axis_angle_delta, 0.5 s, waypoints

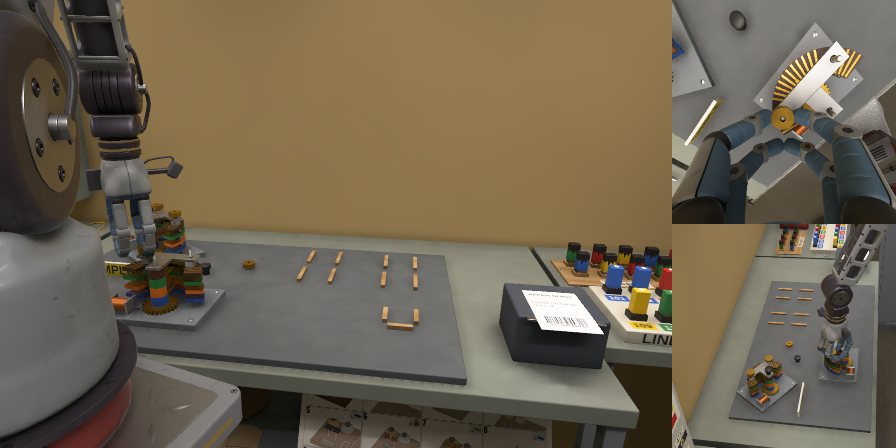R 606 276 116, -1 -1 -100, -54 -84 1, 21, tips 18 -19 147, 18 18 147, -18 7 143, -18 -8 143. Base. Camera 84 -312 388, 87 38 -31, 40 -92 1

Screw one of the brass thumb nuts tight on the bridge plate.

position: 0.1 0.1 0.0; rotation: 0.02 0.00 -1.00 7.6; gripper: 3.1; thumb: 0.0 -0.6 -0.1; index: 0.0 0.5 -0.1; middle: 0.0 0.9 0.1; ring: 0.0 -0.8 0.1
base: 0.0 0.0 0.0
